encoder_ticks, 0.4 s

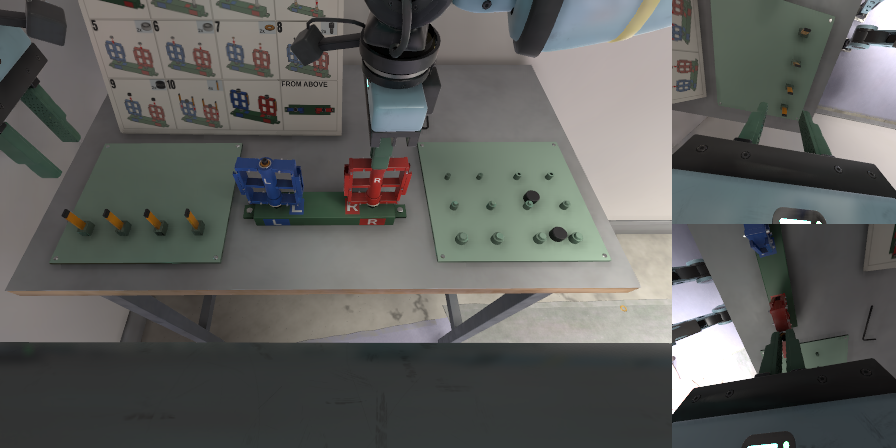R joints 137 21 -104 102 -74 80 -14, 470 -55 132, 0 0 -100, 100 2 0, 7. L joints 130 64 -89 115 -81 99 -39, 448 324 165, 0 1 -100, -100 0 0, 45. Torso joints 385. Base. Head 0 60. Camera 189 0 444, 50 0 -87, 0 -100 0
3610,2290,866,3209,1203,2957,1890,7,3526,2780,1038,3355,1126,3174,1609,45,385,0,0,2048,2049,2732

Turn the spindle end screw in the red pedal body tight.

3607,2292,869,3209,1201,2959,1872,0,3527,2780,1038,3355,1126,3175,1609,45,385,0,0,2048,2050,2731
